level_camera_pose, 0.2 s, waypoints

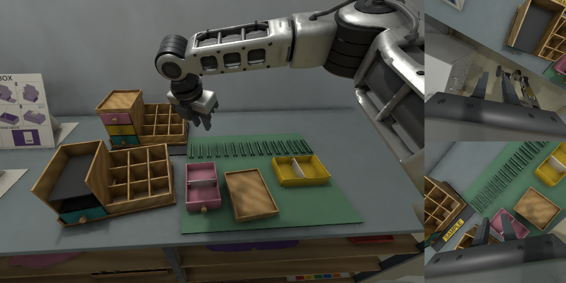R -30 281 411, 19 92 34, 86 0 -50, 26. L -436 185 150, 0 100 0, 95 0 31, 30. Base. Head -18 40. Camera 1344, 0 65 76, 100 0 0
R492570353519592534586500450026 L391546288500600500595500531030 B500500500 E500500

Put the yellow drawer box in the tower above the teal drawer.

R497571357515592536592500462029
